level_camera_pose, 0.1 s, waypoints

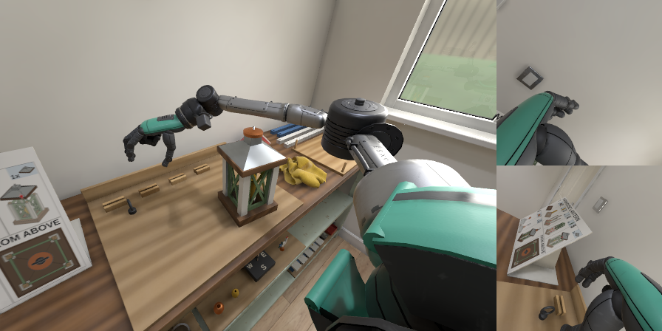R -241 294 442, -34 93 -12, -90 -36 -24, 64, tips 15 7 124, 23 86 125, 6 86 125, -10 40 66, -22 39 60. L -503 -1 9, 55 -2 83, 83 9 -55, 96, tips 15 12 123, 21 -106 124, 4 -106 125, -13 -107 122, -28 -104 102. Base. Head -44 30. Camera 499, 4 56 83, 100 -7 0
R440574361466593488410464476064t500500500i500500500m500500500r500500500l500500500 L374500252555498583583509445096t500500500i500500500m500500500r500500500l500500500 B500500500 E500500

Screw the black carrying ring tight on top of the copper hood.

R432582359476597493408475471064i501500500r500500499l500500499 L374500252555498583583508445096 E501500
